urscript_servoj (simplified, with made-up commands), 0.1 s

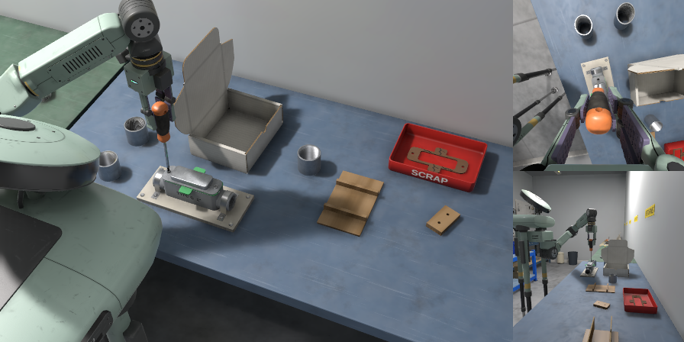R joints -75 116 54 108 52 112 -125, 572 71 238, 0 0 -100, 97 -23 0, 31. Torso joints 589. Base. Camera -342 -640 1249, 61 32 -72, 43 -90 -5
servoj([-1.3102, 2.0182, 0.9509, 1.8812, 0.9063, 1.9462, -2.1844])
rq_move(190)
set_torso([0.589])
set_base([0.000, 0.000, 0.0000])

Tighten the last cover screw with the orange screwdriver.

servoj([-1.2772, 1.9649, 0.9262, 1.8948, 0.9363, 1.9868, -1.8248])
rq_move(255)
set_torso([0.590])
set_base([0.000, 0.000, -0.0001])
